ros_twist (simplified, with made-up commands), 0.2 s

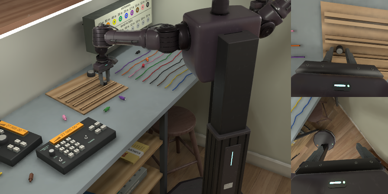R 326 -394 329, 0 0 -100, 0 -100 0, 110. L 525 425 34, -1 0 -100, -54 84 0, 39. Base. Camera -1244 736 1038, 81 -25 -53, -31 -95 -3

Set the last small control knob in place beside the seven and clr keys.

right_twist: {linear: {x: 0.000, y: 0.000, z: 0.000}, angular: {x: 0.00, y: 0.00, z: 0.00}}
right_gripper: {position: 0.110}
left_twist: {linear: {x: 0.001, y: -0.001, z: -0.038}, angular: {x: 0.00, y: 0.00, z: 0.00}}
left_gripper: {position: 0.039}
cmd_vel: {linear: {x: 0.000, y: 0.000}, angular: {z: 0.00}}
